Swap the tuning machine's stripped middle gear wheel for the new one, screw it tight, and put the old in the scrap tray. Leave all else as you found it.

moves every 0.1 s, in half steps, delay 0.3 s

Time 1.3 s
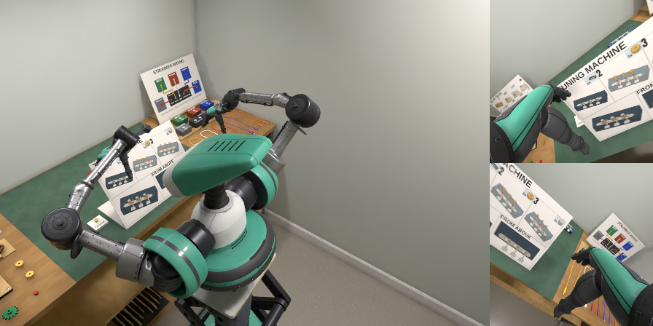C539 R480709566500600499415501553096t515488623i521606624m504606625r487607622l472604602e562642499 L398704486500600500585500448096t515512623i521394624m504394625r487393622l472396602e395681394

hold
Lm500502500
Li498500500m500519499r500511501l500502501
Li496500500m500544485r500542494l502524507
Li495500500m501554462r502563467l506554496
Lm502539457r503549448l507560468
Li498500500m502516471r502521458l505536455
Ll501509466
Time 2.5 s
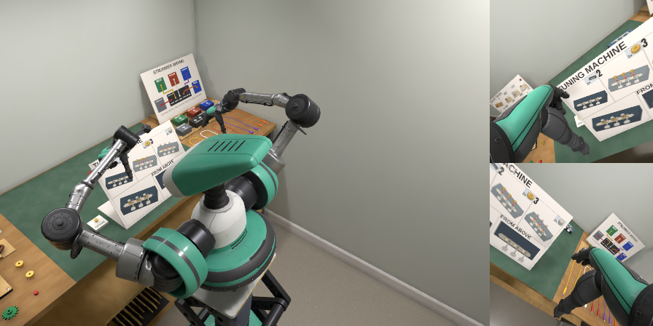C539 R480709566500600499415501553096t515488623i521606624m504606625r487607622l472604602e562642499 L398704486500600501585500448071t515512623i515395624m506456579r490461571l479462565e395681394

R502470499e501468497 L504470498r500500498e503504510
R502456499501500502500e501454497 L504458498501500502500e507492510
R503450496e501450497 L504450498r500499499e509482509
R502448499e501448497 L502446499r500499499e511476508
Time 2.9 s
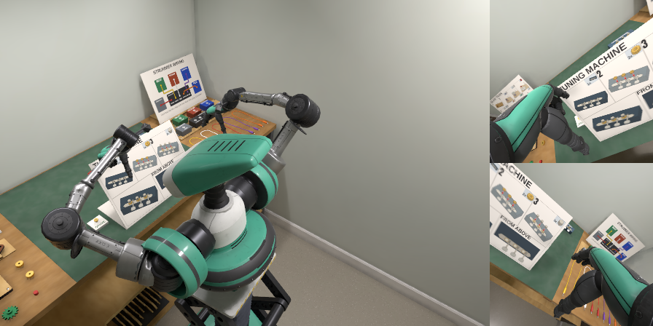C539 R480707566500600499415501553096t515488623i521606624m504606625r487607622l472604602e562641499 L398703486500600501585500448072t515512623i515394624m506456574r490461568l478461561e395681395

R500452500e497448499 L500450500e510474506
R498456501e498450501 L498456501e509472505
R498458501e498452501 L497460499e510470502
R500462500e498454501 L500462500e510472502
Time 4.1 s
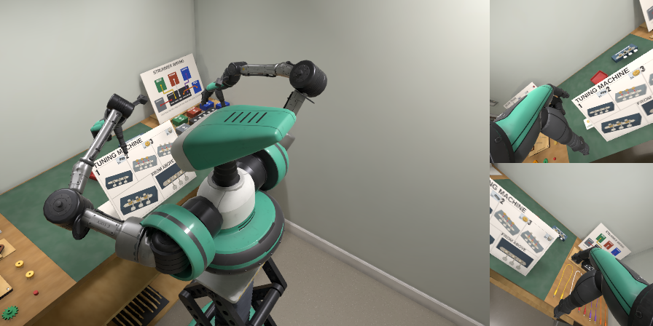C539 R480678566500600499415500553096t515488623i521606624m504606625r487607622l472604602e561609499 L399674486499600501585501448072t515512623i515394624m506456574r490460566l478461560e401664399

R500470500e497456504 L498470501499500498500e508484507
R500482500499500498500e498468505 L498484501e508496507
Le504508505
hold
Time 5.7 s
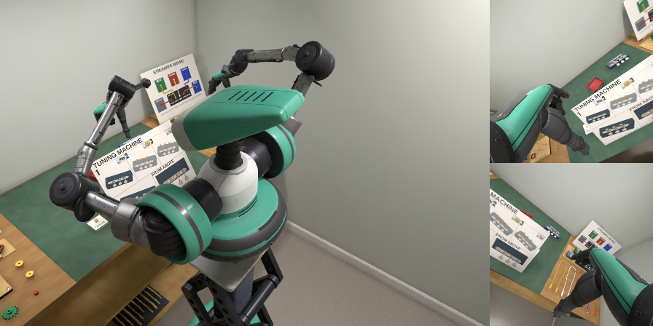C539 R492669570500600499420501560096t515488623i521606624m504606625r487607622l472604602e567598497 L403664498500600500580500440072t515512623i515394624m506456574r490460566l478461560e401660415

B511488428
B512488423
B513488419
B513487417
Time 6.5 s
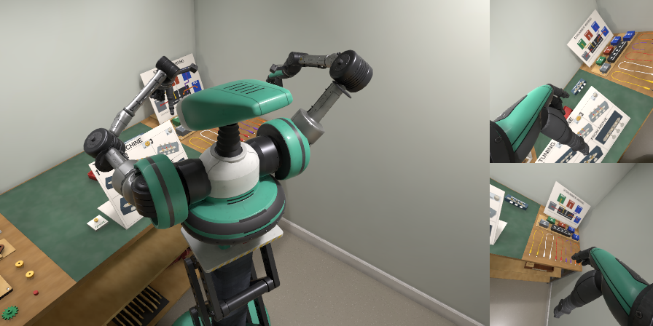C539 R553669575500600499451501587096t515488623i521606624m504606625r487607622l472604602e592598477 L442664545500600500549500413072t515512623i515394624m506456574r490460566l478461560e407660472

B512488423
B511489427
B511489433
B510490439
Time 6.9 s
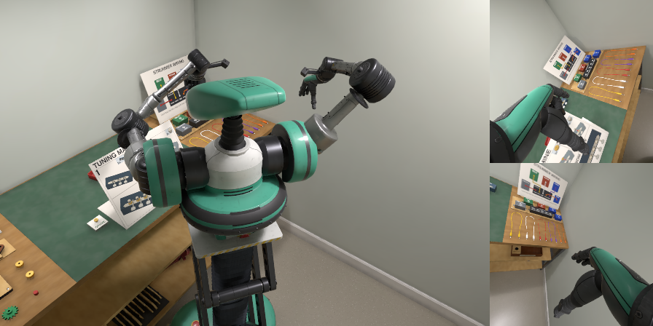C539 R587669567500600499473501596096t515488623i521606624m504606625r487607622l472604602e602598461 L473664563500600500527500404072t515512623i515394624m506456574r490460566l478461560e421660501

B509492447
B507494455
B506495463
B505496472
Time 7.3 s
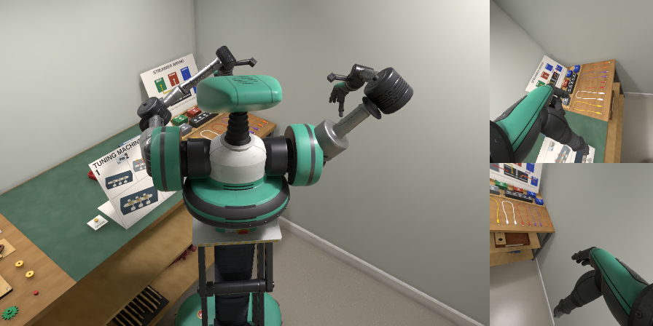C539 R613669554499600499492501600096t515488623i521606624m504606625r487607622l472604602e607598449 L500664572500600500508500400072t515512623i515394624m506456574r490460566l478461560e436660520

B503497482
B501499492
B502500492
B504502481
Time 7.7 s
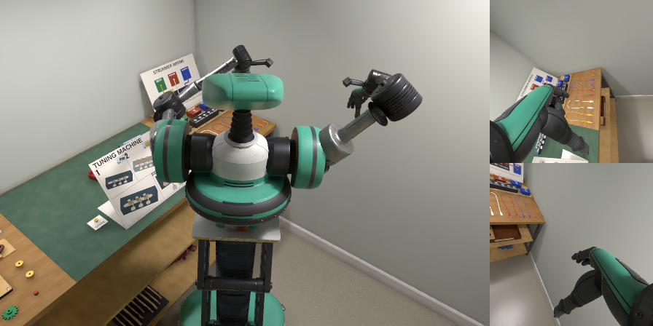C539 R624669546499600499501501600096t515488623i521606624m504606625r487607622l472604602e608598443 L513664575500600500499500400072t515512623i515394624m506456574r490460566l478461560e443660527

B507503465
B510504451
B513504440
B515505432
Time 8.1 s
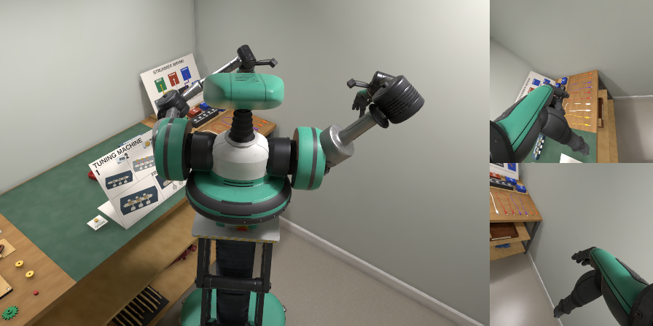C539 R628668541499600499507501600096t515488623i521606624m504606625r487607622l472604602e607598438 L519664576500600500494500400072t515512623i515394624m506456574r490460566l478461560e448660533

B516505427
B516505426
B515505429
B514504435
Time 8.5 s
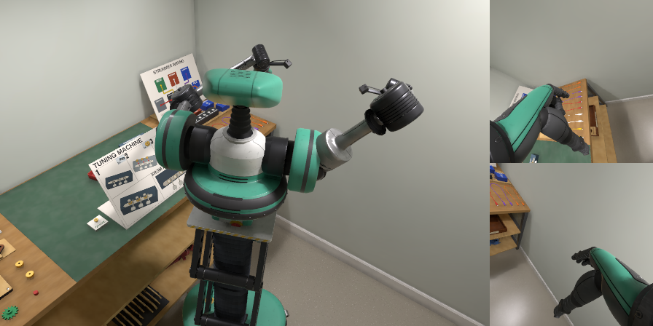C539 R641669524499600499524501597096t515488623i521606624m504606625r487607622l472604602e601598426 L540664578500600500476500403072t515512623i515394624m506456574r490460566l478461560e463660550

B512504444
B509503457
B505502472
hold
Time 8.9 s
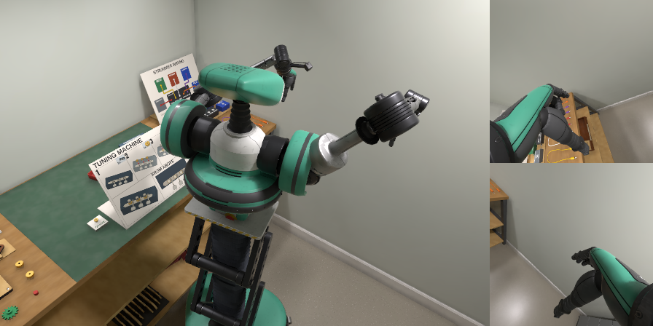C539 R652668503499600500543501590096t515488623i521606624m504606625r487607622l472604602e593598415 L563664576500600500457500410072t515512623i515394624m506456574r490460566l478461560e481660563

hold
hold
hold
hold
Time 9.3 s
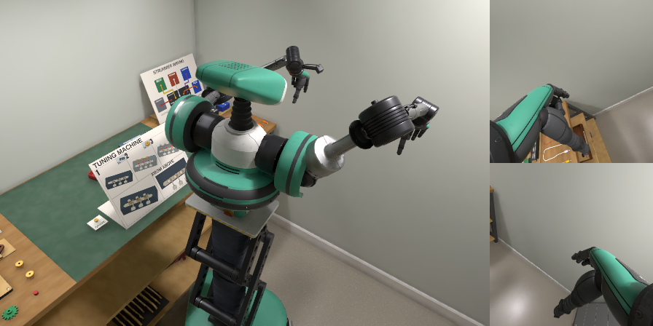C539 R654669495499600500549501587096t515488623i521606624m504606625r487607622l472604602e591598412 L571664574500600500451500413072t515512623i515394624m506456574r490460566l478461560e486660565

hold
L478508505500494500500t500495501i500505501e475490509
L451516513500488500500t500489502i500511502e440486517
L420526522500480500500t500488501i500512501e413478520
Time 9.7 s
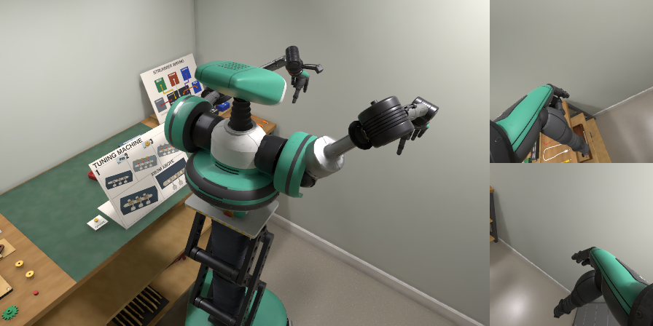C539 R654669495499600500549501587096t515488623i521606624m504606625r487607622l472604602e591598413 L571664574500600500451500413072t515512623i515394624m506456574r490460566l478461560e486660565

L400534526500474500500t500488500i500513500e390470517
L387542531498472501500t500490500i500511500e379466509
L385542532498470501500t500489500i500512500e386484499
L385542530498470501500t500488500i500512500e396508491
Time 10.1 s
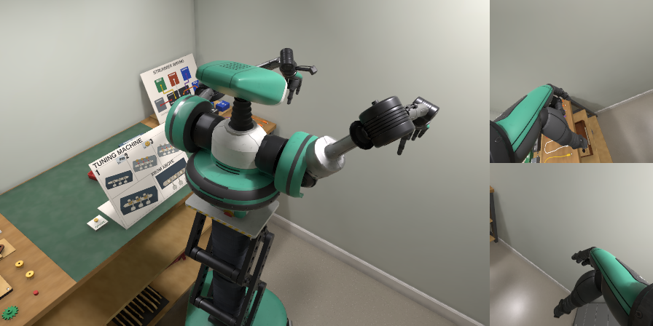C539 R654669495499600500549501587096t515488623i521606624m504606625r487607622l472604602e591598413 L562667576501600501459501409056t515502625i515405626m506456574r490460566l478461560e476657568

L385542530498470501500t500490500i500512500e399516483
L385542532499470503500t500491500i500512500
L385542532499470503500t500491500i500512500
L385544530499470503500t500491500i500505500
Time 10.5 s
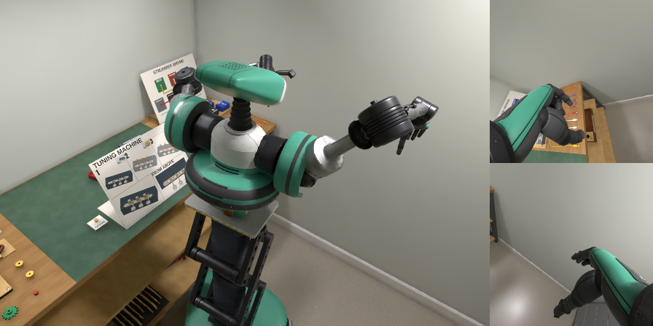C539 R654669495499600500549501587096t515488623i521606624m504606625r487607622l472604602e591598413 L538676583501600500479501402034t515488625i515421625m506456574r490460566l478461560e451655569

L385542530501470502500t500496500i500502500
L385542530501470502500t501489497i502513496m500500499r500500498l501499498
L385542532498468501500t500498500i500502500m500500501r500500499l501500499
L385542532498468501500t500497500i500502500m500500501
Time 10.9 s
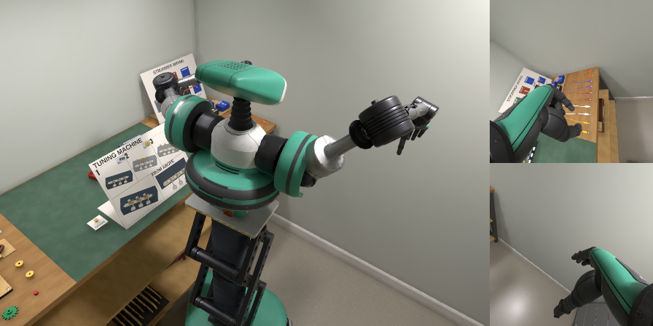C539 R654669495499600500549501587096t515488623i521606624m504606625r487607622l472604602e591597413 L514686590501600500501500400016t515477625i515434626m506457574r490460566l478461560e430658562

L385542530501470502500t501485496i502512496m500500498r500500499l500500499
L385544530501470502500t499499500i499498500m500500499r500500501l500500501
L385542532500470500500t499503501m500500501l500500501
L385542532500470500500i498490503m500500501
